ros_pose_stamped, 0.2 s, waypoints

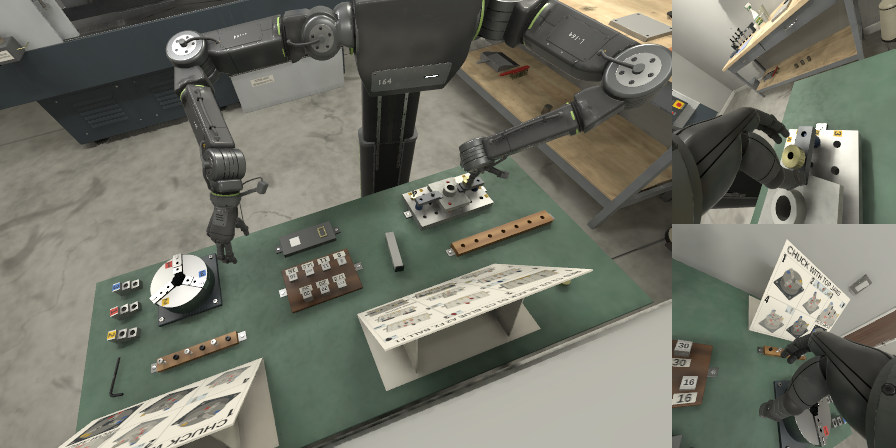R 463 -462 205, 0 0 -100, 94 -34 0, 65, tips 13 0 104, 20 78 105, 5 78 105, -8 34 56, -18 33 50. L 235 196 101, 0 0 -100, 86 -51 0, 50, tips 13 -8 105, 20 -71 106, 5 -71 105, -8 -34 50, -18 -34 46. Base. Camera 842 -196 815, -56 -4 -83, 6 99 -8
right_pose: {position: {x: 0.4630, y: -0.4622, z: 0.2049}, orientation: {x: -0.819, y: -0.574, z: 0.001, w: 0.001}}
right_gripper: {position: 0.0653}
right_thumb: {thumb_x: 0.0127, thumb_y: 0.0005, thumb_z: 0.1044}
right_index: {index_x: 0.0196, index_y: 0.0785, index_z: 0.1051}
right_middle: {middle_x: 0.0052, middle_y: 0.0783, middle_z: 0.1051}
right_ring: {ring_x: -0.0084, ring_y: 0.0337, ring_z: 0.0557}
right_little: {little_x: -0.0180, little_y: 0.0325, little_z: 0.0501}
left_pose: {position: {x: 0.2352, y: 0.1960, z: 0.1005}, orientation: {x: -0.869, y: -0.494, z: 0.002, w: 0.001}}
left_gripper: {position: 0.0498}
left_thumb: {thumb_x: 0.0128, thumb_y: -0.0083, thumb_z: 0.1050}
left_index: {index_x: 0.0205, index_y: -0.0706, index_z: 0.1056}
left_middle: {middle_x: 0.0046, middle_y: -0.0709, middle_z: 0.1054}
left_ring: {ring_x: -0.0081, ring_y: -0.0336, ring_z: 0.0502}
left_little: {little_x: -0.0185, little_y: -0.0337, little_z: 0.0456}
base: {forward: 0.0000, left: 0.0000, turn_left: 0.000}

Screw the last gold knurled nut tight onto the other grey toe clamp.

right_pose: {position: {x: 0.4630, y: -0.4621, z: 0.2051}, orientation: {x: -0.819, y: -0.574, z: 0.002, w: 0.001}}
right_gripper: {position: 0.0655}
right_thumb: {thumb_x: 0.0127, thumb_y: 0.0003, thumb_z: 0.1043}
right_middle: {middle_x: 0.0052, middle_y: 0.0785, middle_z: 0.1051}
right_ring: {ring_x: -0.0085, ring_y: 0.0345, ring_z: 0.0556}
right_little: {little_x: -0.0177, little_y: 0.0326, little_z: 0.0502}
left_pose: {position: {x: 0.2659, y: 0.2128, z: 0.1164}, orientation: {x: -0.789, y: -0.614, z: 0.002, w: 0.002}}
left_gripper: {position: 0.0572}
left_thumb: {thumb_x: 0.0132, thumb_y: -0.0046, thumb_z: 0.1050}
left_index: {index_x: 0.0202, index_y: -0.0737, index_z: 0.1055}
left_middle: {middle_x: 0.0049, middle_y: -0.0749, middle_z: 0.1054}
left_ring: {ring_x: -0.0082, ring_y: -0.0339, ring_z: 0.0524}
left_little: {little_x: -0.0174, little_y: -0.0329, little_z: 0.0494}
base: {forward: -0.0001, left: 0.0001, turn_left: 0.000}
